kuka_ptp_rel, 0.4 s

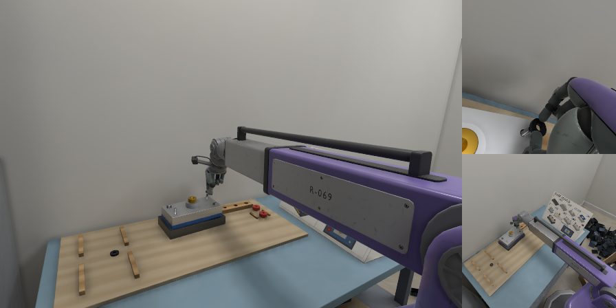R joints -9 86 202 -7 -50 19, 836 129 107, 1 8 -100, 100 -9 0, 1, tips 18 31 104, 18 63 105, 7 32 70, -8 29 64, -17 31 57. Torso joints 709. Base. Camera -63 308 473, 94 -27 -23, -27 -96 4

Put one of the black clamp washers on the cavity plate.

PTP_REL {A1 -0.66, A2 -0.29, A3 -2.2, A4 -0.92, A5 0.62, A6 0.99}
GRIP(0.0)
SET_thumb({thumb_x -1.6, thumb_y -0.4, thumb_z 0.7})
